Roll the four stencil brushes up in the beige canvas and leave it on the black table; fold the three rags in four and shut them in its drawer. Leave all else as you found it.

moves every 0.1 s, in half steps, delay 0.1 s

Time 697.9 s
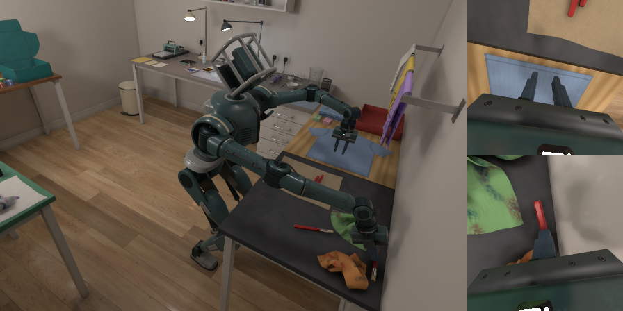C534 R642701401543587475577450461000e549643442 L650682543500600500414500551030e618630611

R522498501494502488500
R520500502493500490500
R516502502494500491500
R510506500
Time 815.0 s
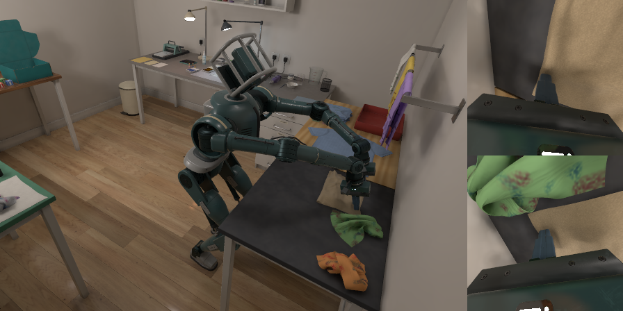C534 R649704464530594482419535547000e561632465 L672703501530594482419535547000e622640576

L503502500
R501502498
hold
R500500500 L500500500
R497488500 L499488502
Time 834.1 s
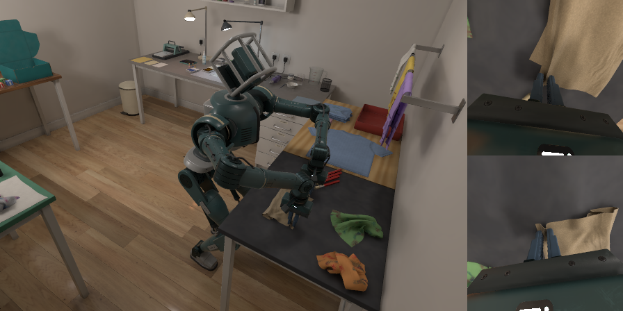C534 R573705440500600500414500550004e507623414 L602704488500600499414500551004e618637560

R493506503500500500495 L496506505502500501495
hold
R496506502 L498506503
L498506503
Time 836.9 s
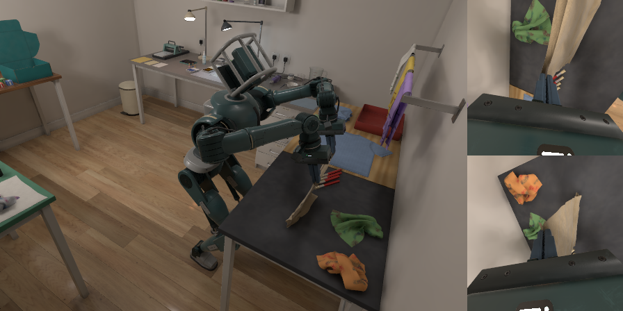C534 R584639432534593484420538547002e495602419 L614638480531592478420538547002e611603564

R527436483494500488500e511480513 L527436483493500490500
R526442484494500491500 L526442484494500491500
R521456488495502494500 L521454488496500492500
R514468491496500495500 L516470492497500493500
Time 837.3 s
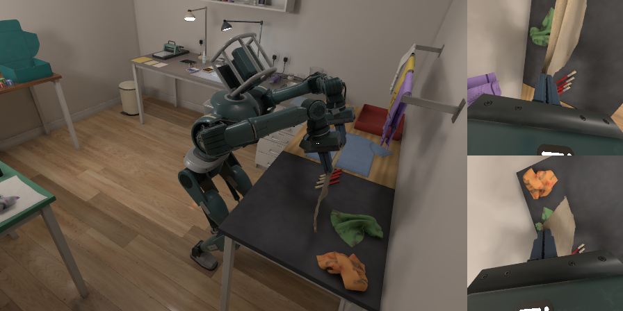C534 R590626429540589480423545545002e497598422 L620625477538589474423545545002e607599562

R506484495498500496500 L508484496
hold
R500500500
hold
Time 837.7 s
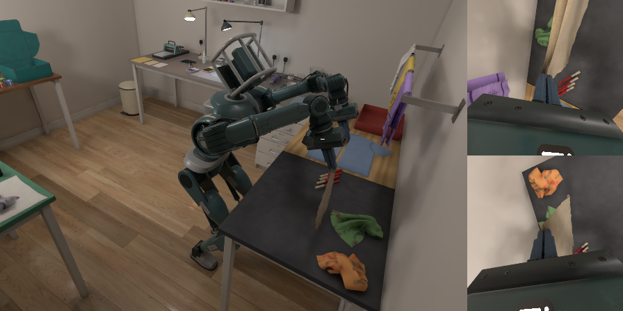C534 R591625428542589480424546545002e498598422 L620624477539589474424546545002e607598562

hold
hold
hold
hold
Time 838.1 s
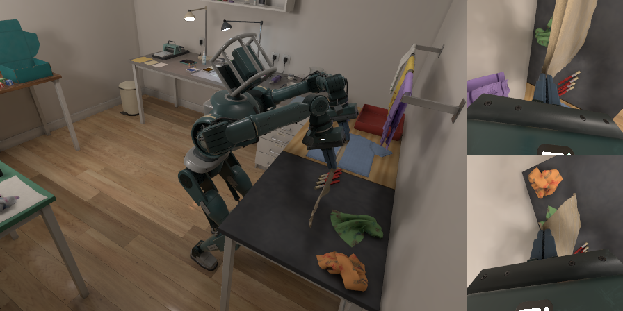C534 R591625428542589480424546545002e498598422 L620624477538589474424546545002e607598562

hold
hold
hold
hold
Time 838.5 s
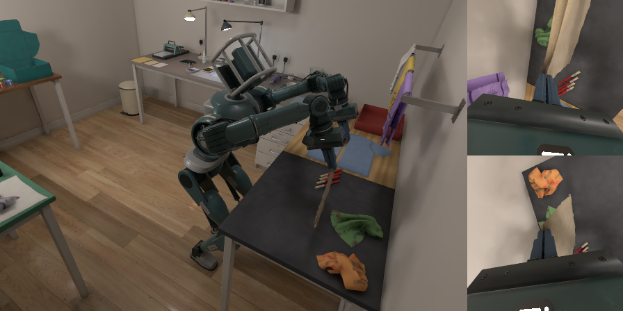C534 R591625428542589480424546545002e498598422 L620624477538589474424546545002e607598562

hold
hold
hold
hold
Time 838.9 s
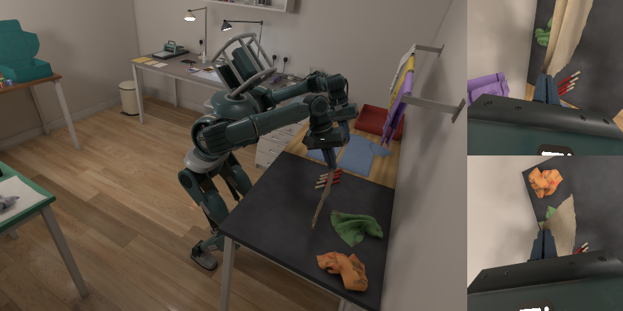C534 R591625428542589480424546545002e498598422 L620624477538589474424546545002e607598562

hold
hold
hold
hold
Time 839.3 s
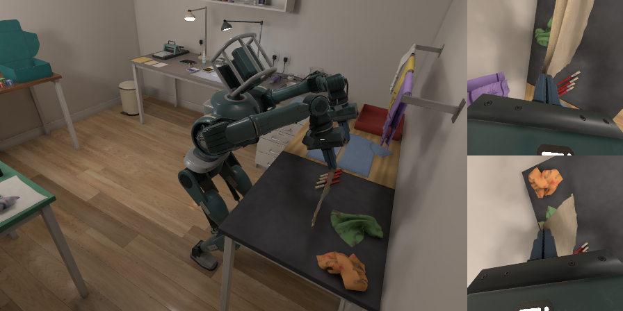C534 R591625428542589480424546545002e498598422 L620624477538589474424546545002e607598562

hold
hold
hold
hold
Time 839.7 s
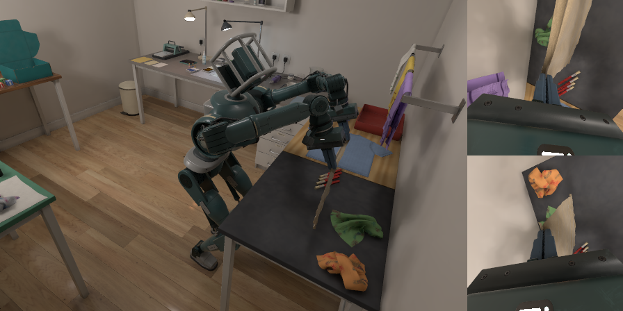C534 R591625428542589480424546545002e498598422 L620624477538589474424546545002e607598562

hold
hold
hold
hold
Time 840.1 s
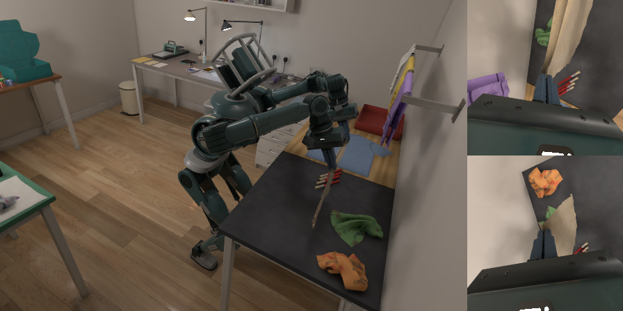C534 R591625428542589480424546545002e498598422 L620624477538589474424546545002e607598562

hold
R512508494 L512508494498500499500
R521518488 L521518488
R523534489 L522534486499500502500
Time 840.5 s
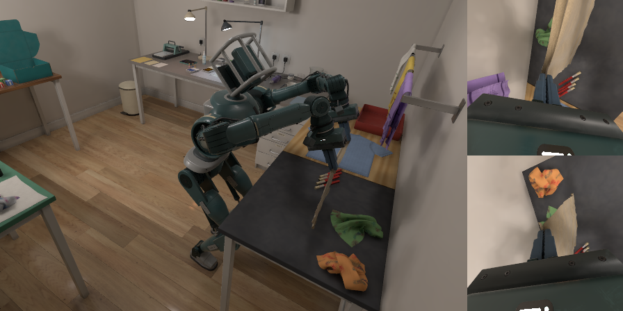C534 R594628427541589480424546545002e499598422 L623627475539588473424547545002e607600561

R515546493 L514546491
R500554500500500503500 L502552501500500503500
R485556507504500505500 L487554508504500505500
R476554512504500508500 L478554514504500508500e512516511
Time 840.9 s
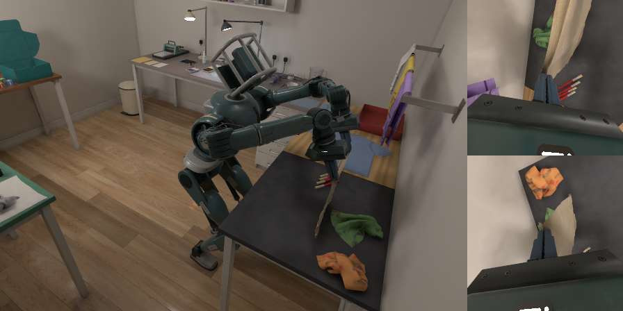C534 R593638427540590481423544546002e500602420 L623637475536590474423544545002e610605562

R472550515506500509500 L473552517506498509500
R469546519506500509500 L469546519506500509500
R466546520504500508500e480508493 L465546522506500509500
R463544520504500508500 L464544523506500509500
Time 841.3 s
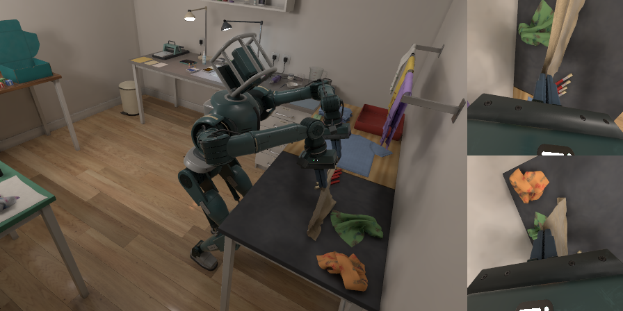C534 R587649431534593484420537547002e496605418 L616648479530593478420537547002e613608564

R462542522506500509500 L464542523506500509500
R462544522506500509500 L462542522506500509500
R465544522506500509500 L463544520506500509500
R465544522505500511500 L465544522506500509500
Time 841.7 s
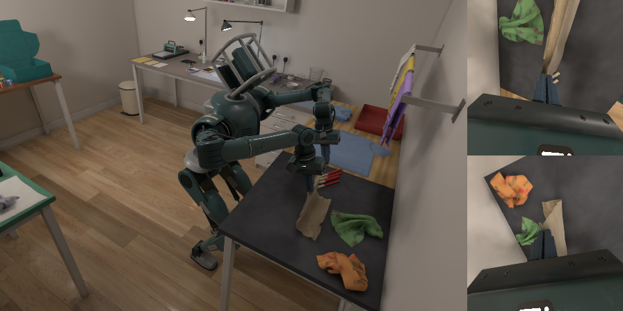C534 R577659436527596488418529549002e492608416 L607658484523596482417529548002e615612566

R463544520505500511500 L464544523506500509500
R463544520506500509500 L464542523506500509500e505512506
R463544520506500509500 L462542522506500509500
R463542520506500509500 L463542520506500509500
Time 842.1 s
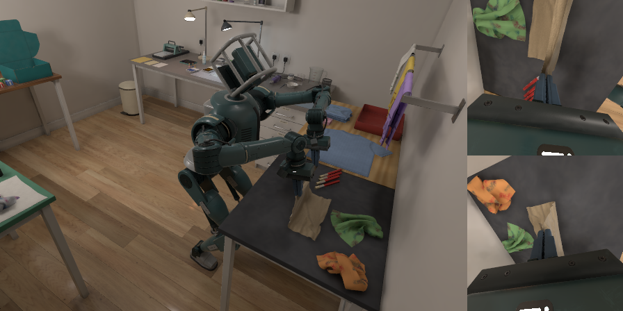C534 R570667440521597492416523549002e490612415 L600666489518597485416523549002e616616567

R462542522506500509500 L464544523506500509500
R462542522505500511500e492508497 L464542523506500509500
R462542522505500511500e492508497 L462540522506500509500
R462540522506500509500e491514496 L461540524505500511500
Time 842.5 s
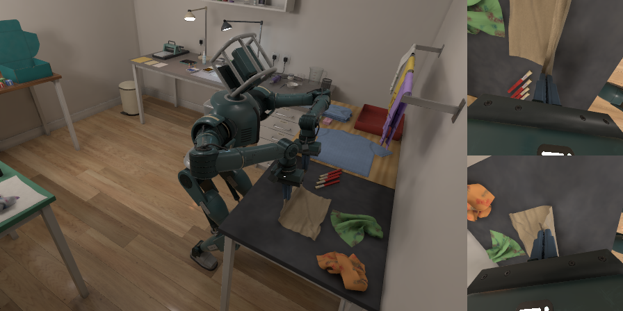C534 R561678446513599496415514550002e487615414 L590677494510599490414514550002e618620567

R462542522506500509500e489516495 L461540524506500509500
R462540522504500508500e491516496 L462540522504500508500
R462540522504500508500e489516495 L462540522504500508500
R459540522504500505500e485514497 L461540524505500506500
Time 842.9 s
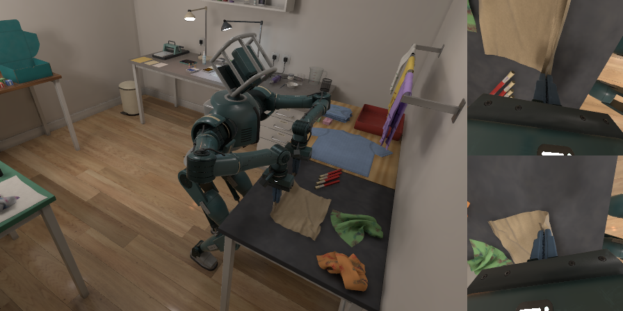C534 R553685450508600499414508551002e485618413 L583685498505600492414508550002e619625567

R461538524504500505500 L461538524504500505500
R461538524503500507500 L461538524504500505500
R459538522504500508500 L461536524503500507500
R459538522504500505500 L460536525503500507500
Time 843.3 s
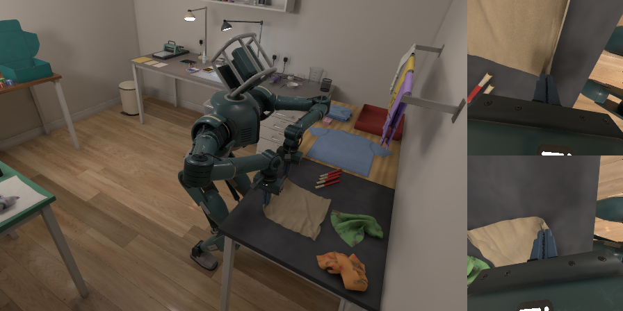C534 R543695456503600502414502551002e483622412 L573694504500600495414502550002e619630565

R461536524502500504500 L460536525504500505500
R463532520 L462534522
R469528515500500503500e488526496 L469528519
R483516510e491522496 L474520516e500504490
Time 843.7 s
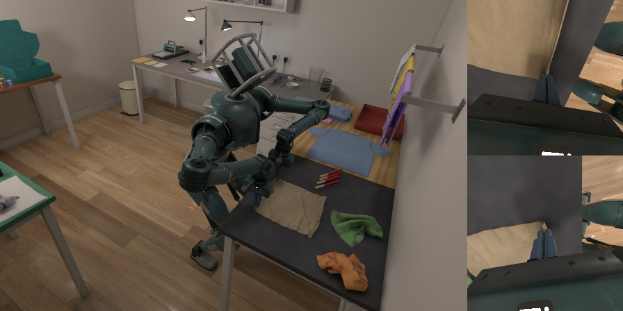C534 R536701460502600503414500551002e480627411 L565701509498600496414500550002e619634563

Re501508498 L482514512
R500500500 L491508506
hold
hold
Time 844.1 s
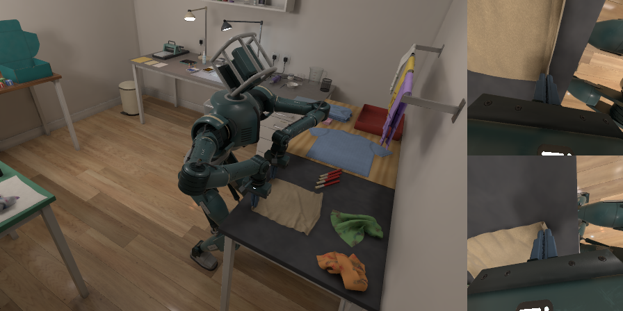C534 R536702461502600503414500551002e480628411 L563702510498600496414500550002e618634562

hold
R507482493 L511484495
R517464487 L523466489
R526450484500498500500 L532452483
R533442482500498497500 L537444480501500498500
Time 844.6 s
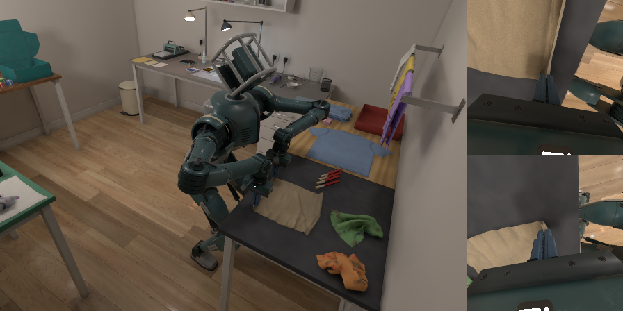C534 R539695459502600503414500550002e480625411 L567696507498600496414500550002e619631564

R535440478496500495500 L541440478499500494500
R538440475496500492500 L542440476496500492500
R540440475494500491500e505472506 L542442476496500492500
R542442476494500491500 L543442474497500490500
